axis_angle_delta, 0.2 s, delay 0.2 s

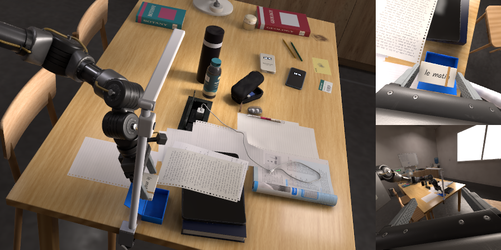R 504 -55 483, -7 100 -7, 99 8 11, 110. L 434 707 89, 29 32 -90, 74 -67 0, 89. Camera 1160 181 1072, -58 50 -64, 55 82 15

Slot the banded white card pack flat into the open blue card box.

right position: 0.0 0.0 0.0; rotation: 0.92 -0.18 0.35 0.1
left position: 0.9 0.3 -1.3; rotation: 0.56 0.15 0.81 0.6; gripper: 8.3
